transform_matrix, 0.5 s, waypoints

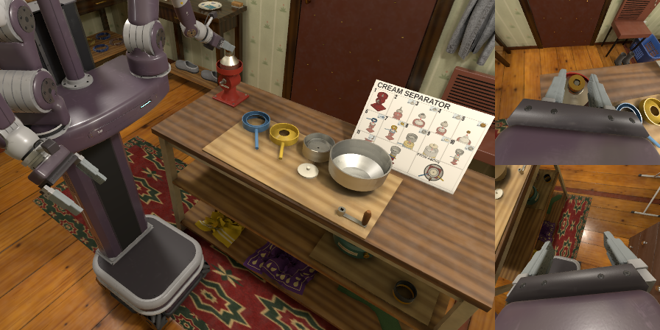R 267 -252 310, 64 24 -73, 35 -94 0, 94. L -9 691 272, 28 78 -56, 94 -35 -2, 42. Base. Camera 901 -514 933, -41 61 -68, 83 56 1
right matrix: 0.683 0.353 0.640 0.267 0.258 -0.936 0.241 -0.252 0.684 0.001 -0.730 0.310; gripper: 0.094
left matrix: 0.209 0.938 0.277 -0.009 0.524 -0.347 0.778 0.691 0.826 -0.018 -0.564 0.272; gripper: 0.042
base: 0.000 0.000 0.000

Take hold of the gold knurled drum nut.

right matrix: 0.683 0.353 0.639 0.268 0.258 -0.936 0.240 -0.252 0.683 0.001 -0.731 0.310
left matrix: 0.344 0.919 0.195 -0.007 0.794 -0.395 0.463 0.694 0.502 -0.004 -0.865 0.270
